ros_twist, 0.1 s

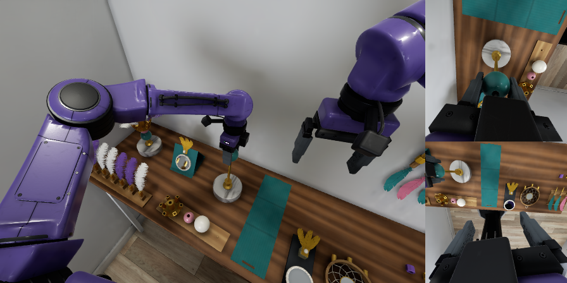R 401 -138 447, 0 0 -100, 0 -100 0, 94. L 539 58 237, 0 0 -100, -97 25 0, 51. Base. Camera 127 20 740, 66 17 -73, 24 -97 0

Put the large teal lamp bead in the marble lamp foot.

right_twist: {linear: {x: 0.000, y: 0.000, z: 0.000}, angular: {x: 0.00, y: 0.00, z: 0.00}}
right_gripper: {position: 0.094}
left_twist: {linear: {x: 0.001, y: 0.000, z: -0.041}, angular: {x: 0.00, y: 0.00, z: 0.00}}
left_gripper: {position: 0.047}
cmd_vel: {linear: {x: 0.000, y: 0.000}, angular: {z: 0.00}}
